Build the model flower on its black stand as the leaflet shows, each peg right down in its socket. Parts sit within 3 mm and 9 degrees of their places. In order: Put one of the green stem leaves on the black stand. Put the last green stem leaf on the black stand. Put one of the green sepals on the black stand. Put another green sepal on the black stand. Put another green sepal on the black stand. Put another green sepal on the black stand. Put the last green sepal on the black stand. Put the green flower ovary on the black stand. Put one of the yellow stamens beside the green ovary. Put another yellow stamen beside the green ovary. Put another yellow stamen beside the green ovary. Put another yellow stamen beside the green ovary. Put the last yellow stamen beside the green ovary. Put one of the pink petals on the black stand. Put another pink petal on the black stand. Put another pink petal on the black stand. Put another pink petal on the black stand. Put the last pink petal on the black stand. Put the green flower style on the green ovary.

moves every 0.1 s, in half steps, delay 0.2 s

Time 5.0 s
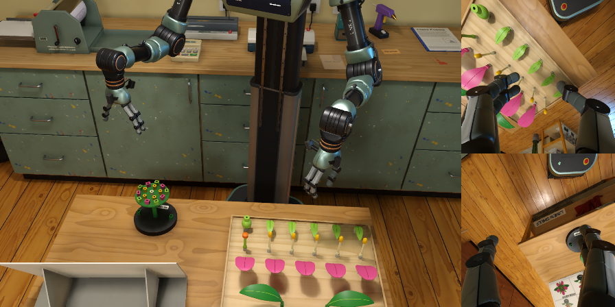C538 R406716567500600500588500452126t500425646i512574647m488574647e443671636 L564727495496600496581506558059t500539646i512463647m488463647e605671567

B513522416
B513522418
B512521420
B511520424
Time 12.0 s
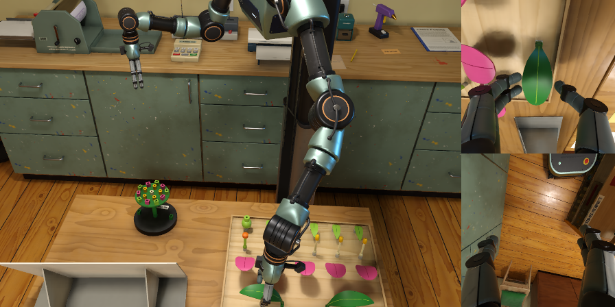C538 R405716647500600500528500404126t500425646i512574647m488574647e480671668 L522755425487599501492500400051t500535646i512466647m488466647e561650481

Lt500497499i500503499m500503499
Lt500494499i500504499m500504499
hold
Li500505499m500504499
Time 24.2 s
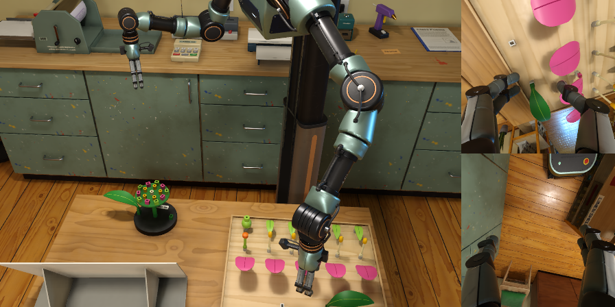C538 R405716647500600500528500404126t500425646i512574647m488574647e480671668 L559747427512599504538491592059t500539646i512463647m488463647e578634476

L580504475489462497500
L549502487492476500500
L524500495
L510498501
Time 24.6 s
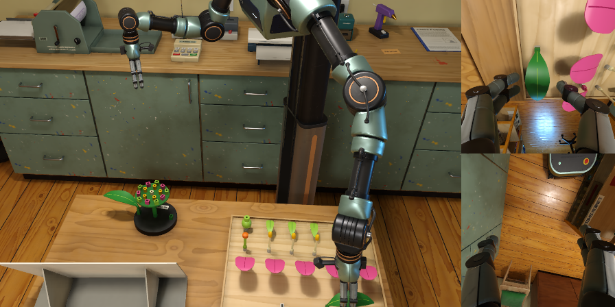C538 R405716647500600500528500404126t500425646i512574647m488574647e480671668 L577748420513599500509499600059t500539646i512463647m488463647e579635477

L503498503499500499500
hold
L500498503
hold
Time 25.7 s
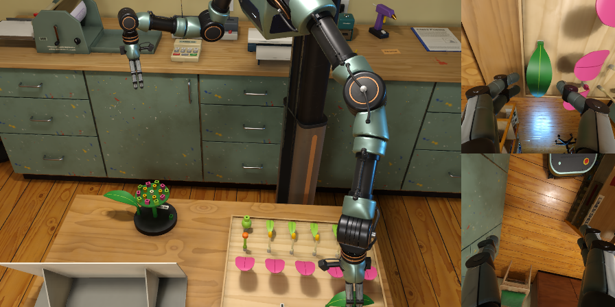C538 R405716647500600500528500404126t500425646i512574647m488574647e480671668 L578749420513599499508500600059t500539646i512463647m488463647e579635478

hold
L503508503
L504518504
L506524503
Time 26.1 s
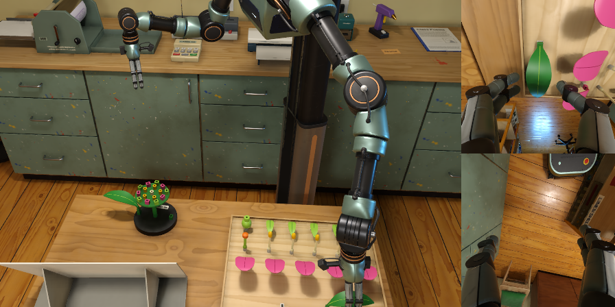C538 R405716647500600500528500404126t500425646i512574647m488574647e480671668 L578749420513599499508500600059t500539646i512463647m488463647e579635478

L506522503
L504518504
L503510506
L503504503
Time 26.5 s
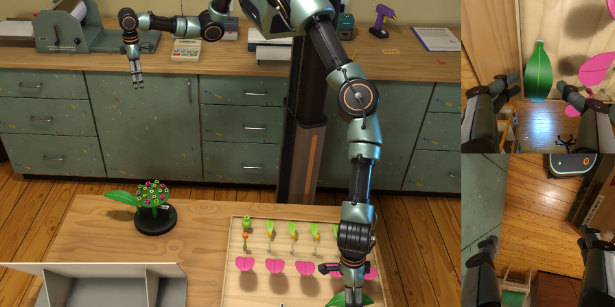C538 R405716647500600500528500404126t500425646i512574647m488574647e480671668 L578754421513599499508500600059t500539646i512463647m488463647e576641480

hold
L501498501
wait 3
Lt500495499i500505500m500505500
hold
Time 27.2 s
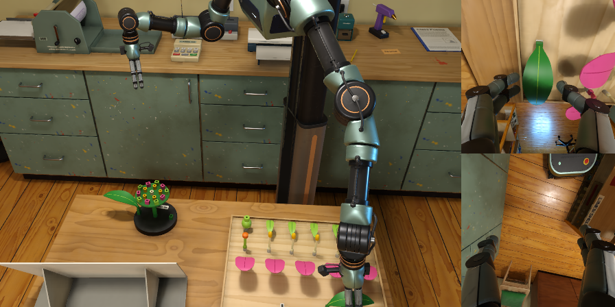C538 R405716647500600500528500404126t500425646i512574647m488574647e480671668 L579755421513599499508500600059t500539646i512463647m488463647e574643480

Lt500495500i500505500m500505500
Lt500495500i500505500m500505500
Lt500495500i500505500m500505500
Lt500499500i500501500m500501500
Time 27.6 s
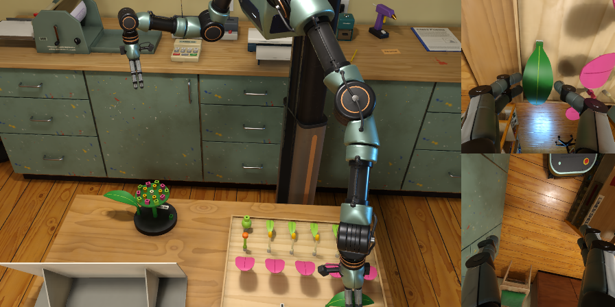C538 R405716647500600500528500404126t500425646i512574647m488574647e480671668 L579755421513599499508500600048t500533645i512468647m488468647e574643480

Lt500497499i500502499m500502499
Lt500495499i500504499m500503499
hold
Lt500494499m500504499
hold
Li500504499
Lm500504500
L501488501
L501470501
L492460503
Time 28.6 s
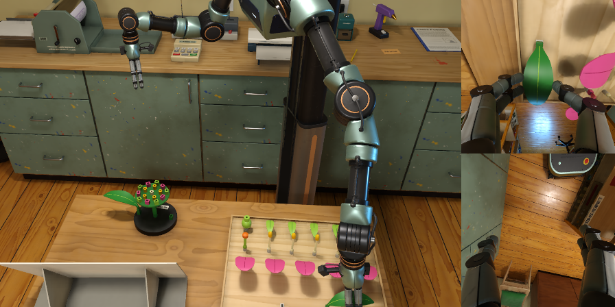C538 R405716647500600500528500404126t500425646i512574647m488574647e480671668 L579755421513599499508500600045t500531645i512469646m488470646e574643480

L475460509504498499500
L445462516508494497500
L411458525511492494500
L389452531511492491500
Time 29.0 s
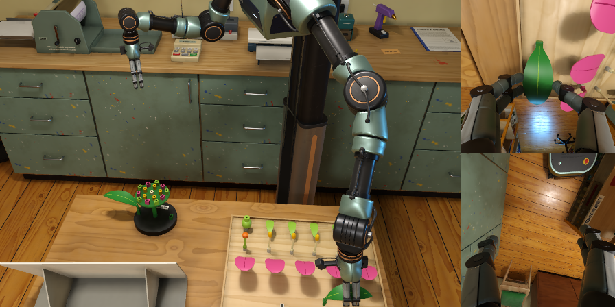C538 R405716647500600500528500404126t500425646i512574647m488574647e480671668 L575748422514599501507498600045t500531645i512470646m488470647e579635477

L380446534510492490500
L378446540508496491500
L385450550506502494500
L388458564507508498500
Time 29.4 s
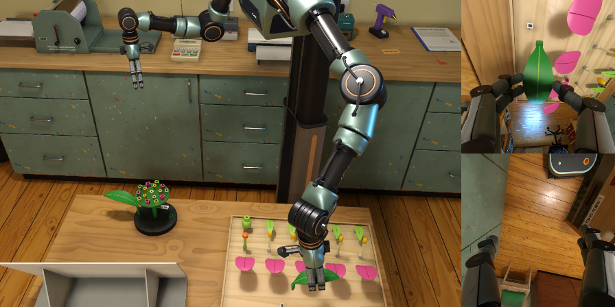C538 R404716647500600500528500404126t500425646i512574647m488574647e480671668 L548737429521597509501490600045t500531645i512470646m488470647e574628471

L394470578508510500500
L399488589506510503500
L398504596503512503500
L402516598499510501500
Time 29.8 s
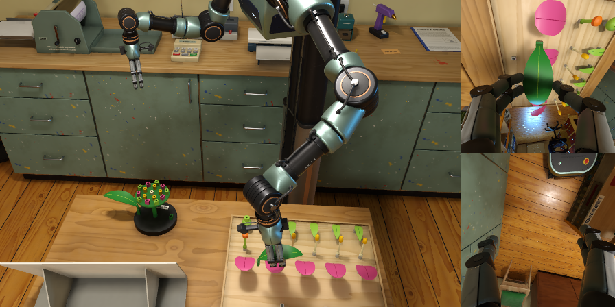C538 R405716647500600500528500404126t500425646i512574647m488574647e480671668 L525731444522597512508486599045t500531645i512470646m488470647e571633472

L400520598494506503500
L400520598493504504500
L405520598493506504500
L405520600493506504500
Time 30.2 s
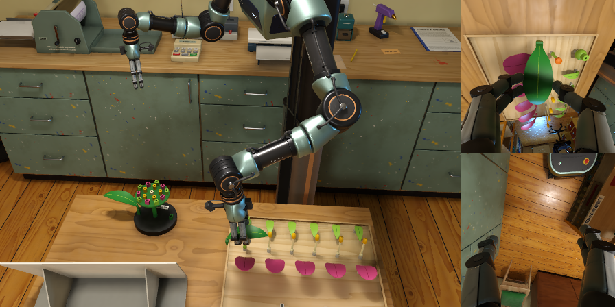C538 R405716647500600500528500404126t500425646i512574647m488574647e480671668 L507734461521597509513488598045t500531645i512470646m488470647e566650482

L405520600492504503500
L405518600492502500500
L405516600492504500500
L411514595492504500500
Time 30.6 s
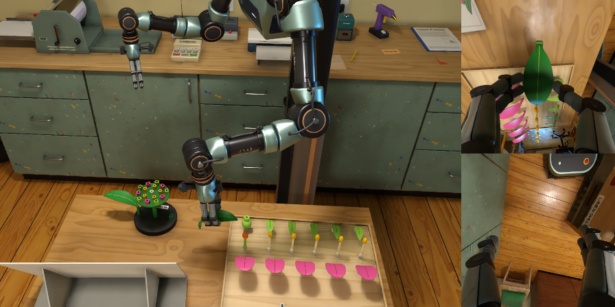C538 R405716647500600500528500404126t500425646i512574647m488574647e480671668 L484739484520598502516494598045t500531645i512469646m488470647e547672508

L425514580493504499500
L448516556496504499500
L474524530
L493522510
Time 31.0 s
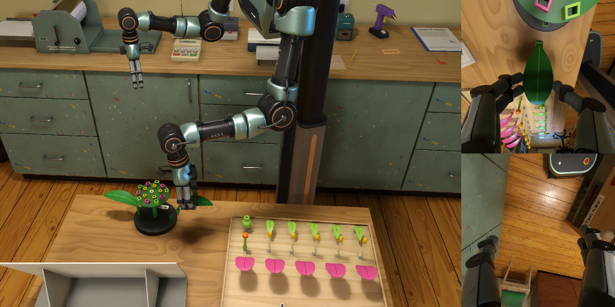C538 R404716647500600500528500404126t500425646i512574647m488574647e480671668 L468742500520598498519498598045t500531645i512470646m488470647e534676524

hold
L504502499499500501500
hold
hold
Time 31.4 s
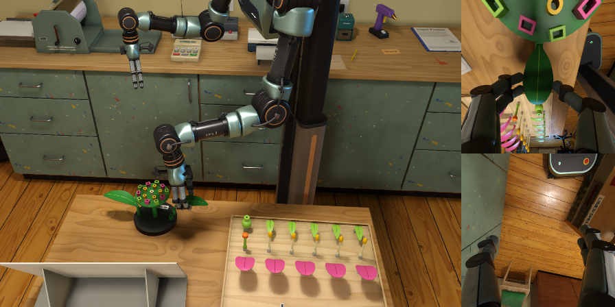C538 R405716647500600500528500404126t500425646i512574647m488574647e480671668 L466746502521598497520499598045t500531645i512470646m488470647e529677528

hold
L501498499
hold
hold
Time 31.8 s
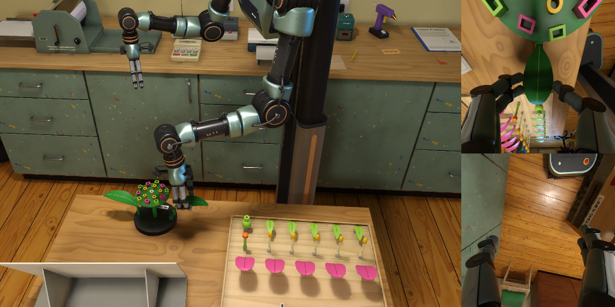C538 R405716647500600500528500404126t500425646i512574647m488574647e480671668 L466746503520598496520499598045t500531645i512470646m488470647e530677528

hold
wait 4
L504498499
hold
hold
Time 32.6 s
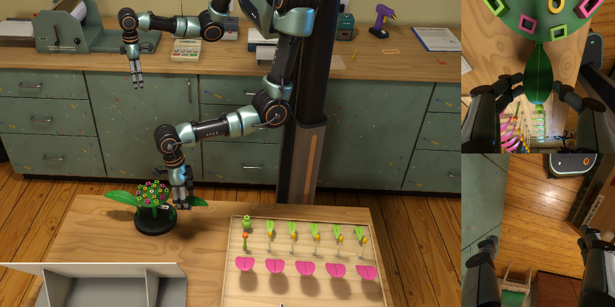C538 R405716647500600500528500404126t500425646i512574647m488574647e480671668 L466746502520598496520499598045t500531645i512470646m488470647e529677528

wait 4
L494502503
L487504504500502500500
L483504506
L485502504
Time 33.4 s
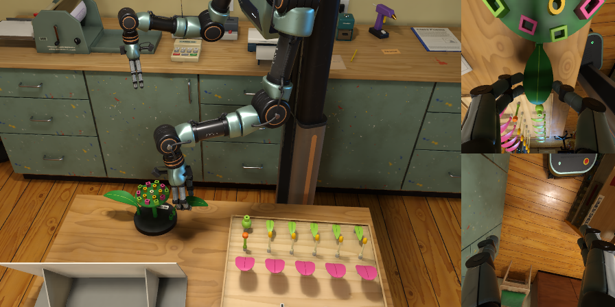C538 R405716647500600500528500404126t500425646i512574647m488574647e480671668 L465746503521598497520499598045t500531645i512470646m488470647e528676528

L492500503
hold
hold
hold
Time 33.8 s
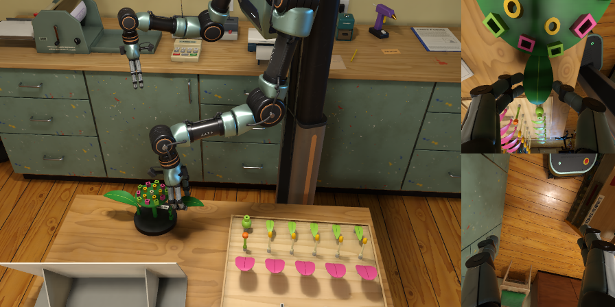C538 R404716647500600500528500404126t500425646i512574647m488574647e480671668 L462747503521598496521499598045t500531645i512470646m488470647e526676529

L501500501
L501504501
L500506500
L501506499
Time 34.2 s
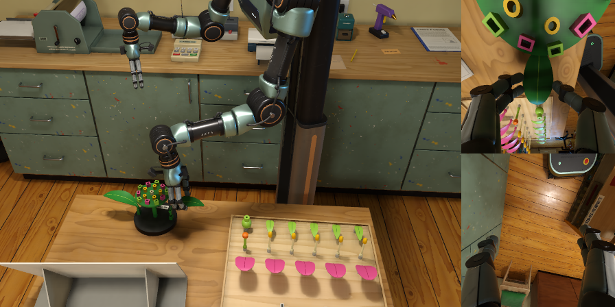C538 R405716647500600500528500404126t500425646i512574647m488574647e480671668 L463747503521598496521499598045t500531645i512470646m488470647e526676529

L501506499
L503506500
L501508501
L501508501
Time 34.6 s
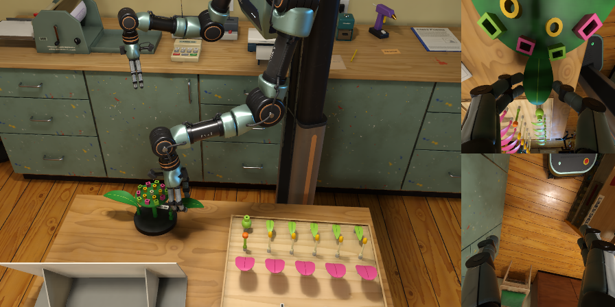C538 R405716647500600500528500404126t500425646i512574647m488574647e480671668 L462749503521598496521499598045t500531645i512470646m488470647e525676529

L500508500
L500506500
L503506500
L503498500
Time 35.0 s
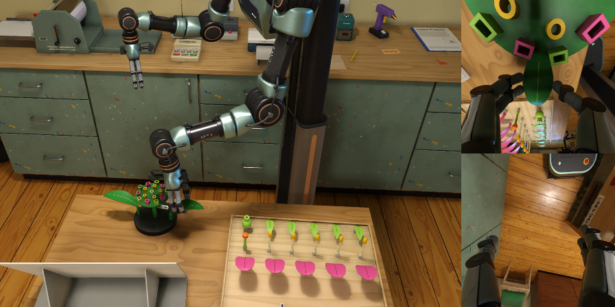C538 R405716647500600500528500404126t500425646i512574647m488574647e480671668 L462751503521598496521499598045t500531645i512470646m488470647e525676529

hold
hold
hold
hold
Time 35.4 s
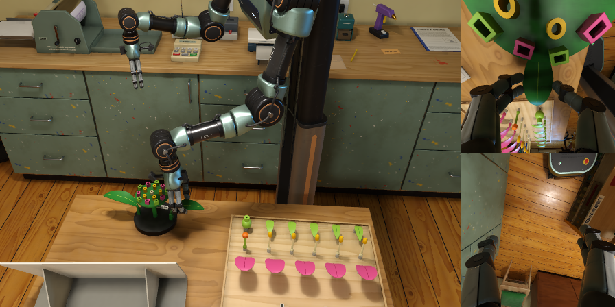C538 R405716647500600500528500404126t500425646i512574647m488574647e480671668 L462751503521598496521499598045t500531645i512470646m488470647e524676529

hold
Lt500495499i500503500m500504499
Lt500498499i500501500m500502499
Lt500501500i500499500m500499500
Lt500502500i500498500m500498500
Lt500503500i500497500m500497500
Lt500504500i500496500m500496500
Lt500505500i500495500m500494500
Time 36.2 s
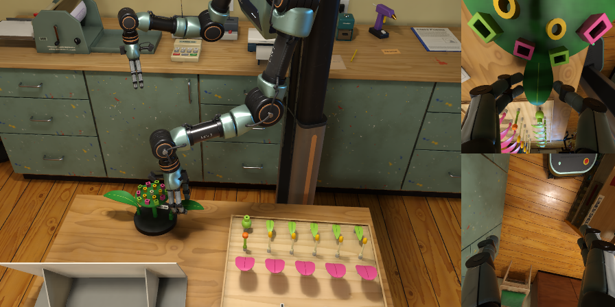C538 R405716647500600500528500404126t500425646i512574647m488574647e480671668 L462751503521598496521499598048t500533645i512468646m488469647e525676529

hold
Lm500497500
hold
hold
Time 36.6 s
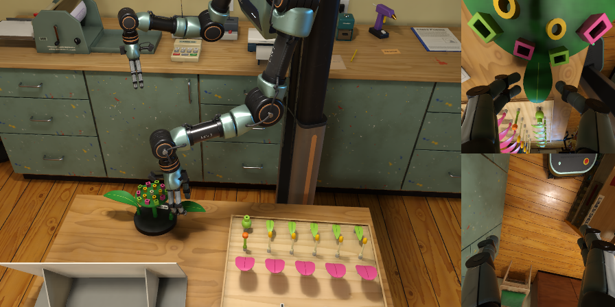C538 R405716647500600500528500404126t500425646i512574647m488574647e480671668 L462751503521598496521499598058t500538645i512463646m488463647e525676529

L500490500
L499478501
L513472498501508501500
L534474494504520501500
L568484488507536504500
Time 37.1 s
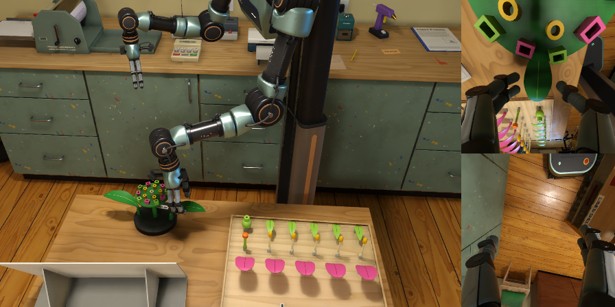C538 R405716647500600500528500404126t500425646i512574647m488574647e480671668 L462749503520598496521499598058t500538645i512463646m488463646e525676529

L600492483511552508500
L624500481514564508500
L628506480511566508500
L630510481511568508500
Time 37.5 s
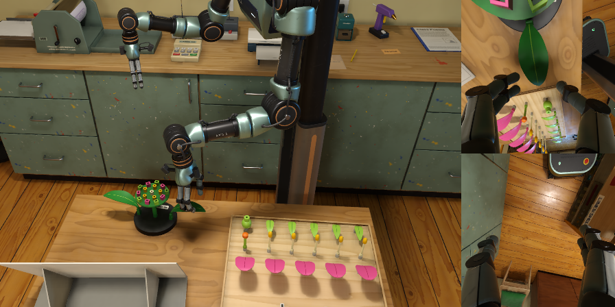C538 R404716647500600500528500404126t500425646i512574647m488574647e480671668 L474746501516599497544496590059t500538645i512463646m488463646e541677526

L627508484510568507500
L627510484509570508500
L629512485509572508500
L619522484506570508500
